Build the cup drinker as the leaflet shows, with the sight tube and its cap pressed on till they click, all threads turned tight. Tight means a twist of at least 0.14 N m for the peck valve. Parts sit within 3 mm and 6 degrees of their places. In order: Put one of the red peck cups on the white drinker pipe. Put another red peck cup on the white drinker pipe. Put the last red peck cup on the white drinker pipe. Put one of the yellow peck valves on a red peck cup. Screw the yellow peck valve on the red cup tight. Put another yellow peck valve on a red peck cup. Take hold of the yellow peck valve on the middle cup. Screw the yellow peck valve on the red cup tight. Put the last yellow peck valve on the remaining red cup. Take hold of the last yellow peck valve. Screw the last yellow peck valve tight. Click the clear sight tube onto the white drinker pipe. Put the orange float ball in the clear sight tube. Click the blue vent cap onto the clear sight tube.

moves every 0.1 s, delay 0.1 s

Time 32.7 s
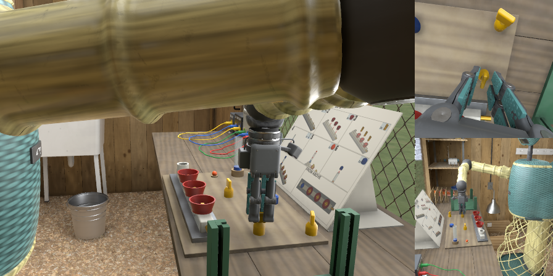C512 R527581429500600500502500400027e530497311

hold
hold
R499499501500500500473
hold
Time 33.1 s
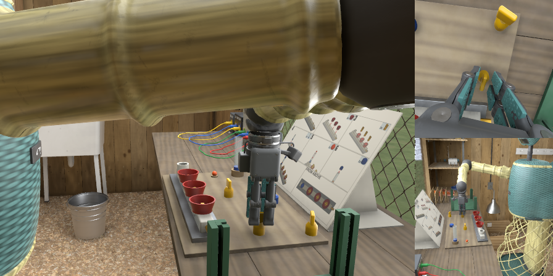C512 R527582429500600500502500400027e530498311

hold
R500500500
hold
hold
R500487500
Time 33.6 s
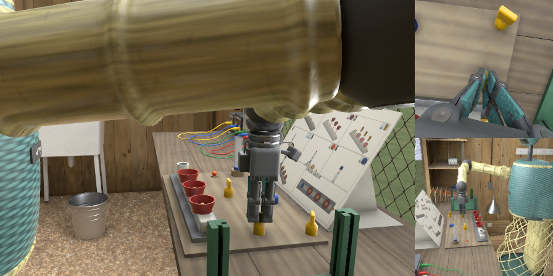C512 R527582429500600500502500400007e530498312

R499473501500499500500e498489497
R497461501500495500500
R493457502499489500500
R485467504499476500500
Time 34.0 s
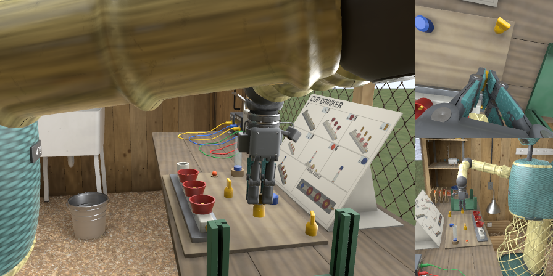C512 R526570429500600501508500400007e529493310

R478483507500465500500
R475494508500459500500e502504509
R473499508500457501500
R473500508500457501500
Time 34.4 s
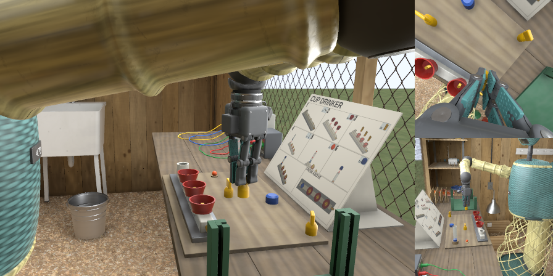C512 R516563433501600500558500418007e529489313

R473500507500457500500
R472500507500456500500e503506513
R473500508500457501500e503507515
R475500507500459501500e503507513
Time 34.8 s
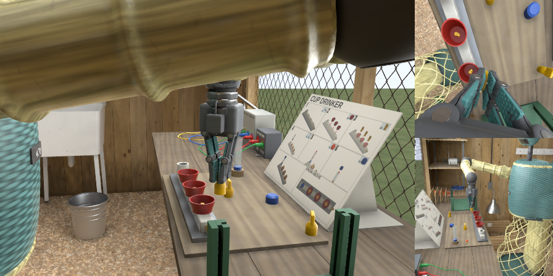C512 R504563436500600500596500471007e530491319

R477501507501463500500
R484504505501475500500
R491508502500487500500
R497506501500494501500
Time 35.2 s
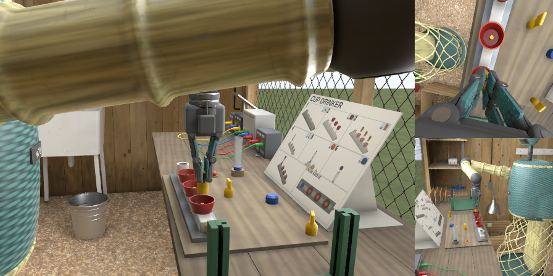C512 R496564439500600500598500517007e531493324

R499502500
R500500500500500500500
hold
R500500500
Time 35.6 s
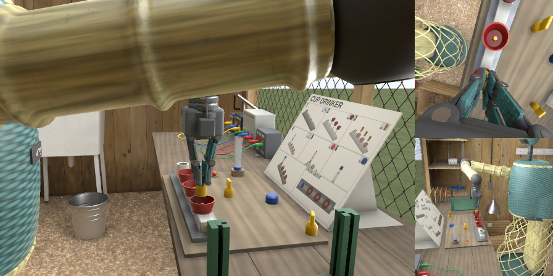C512 R496565439500600500598500521007e531494324

R501503496
R502507492
R503509492
R502509495
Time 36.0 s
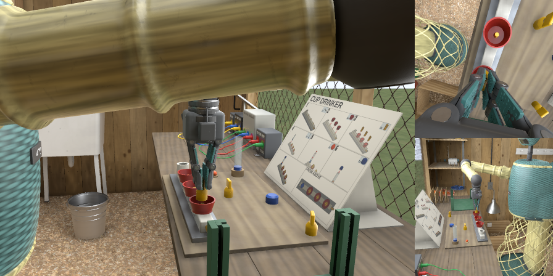C512 R496567437500600500598500521007e531495323

R501509499
R500508500
R500506500
hold
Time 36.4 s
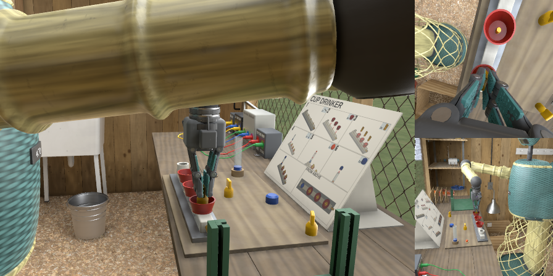C512 R496571436499600500598501521007e531497321

hold
R501501501500521500500e500500500
R501501500500543500500
R501501500500550499500e500498499
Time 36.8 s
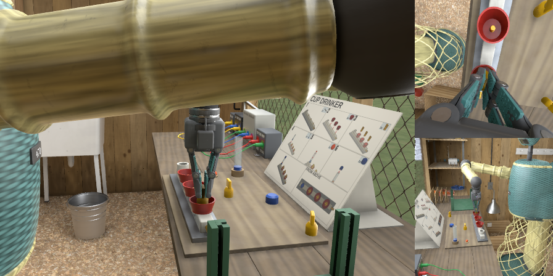C512 R496571436500600500600500500007e531497322

R501501501499551499500
R501501500499552500500
R501501500500551500500
R501501500499551500500e499495501
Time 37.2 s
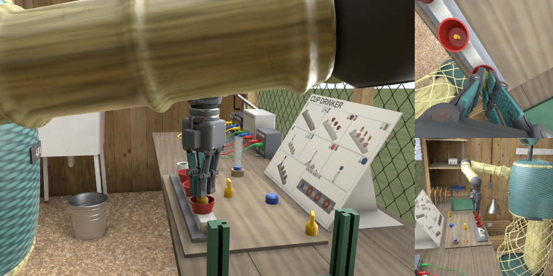C512 R496571436500600500572500431007e531495322

R501501500499552500500
R501501500499551500500e499494502
R501501500499551500500
R501501500499551500500e499495502
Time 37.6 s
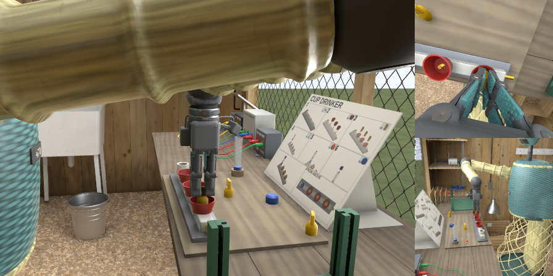C512 R496571436500600500504500400007e531492322

R501501500499551500500
R501501500499551500500
R501501500499552500500e499494501
R501501500499551500500
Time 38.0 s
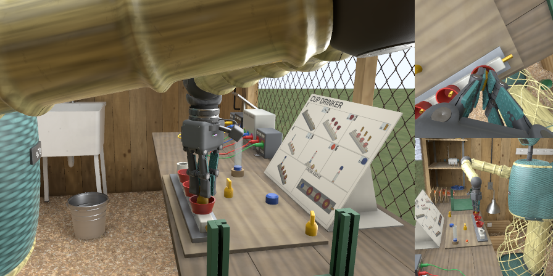C512 R496571436500600500433500425007e530489323

R501501500499551500500
R501501500499551500500e499493501
R501501499499551500500
R501501499499551500500e499493500
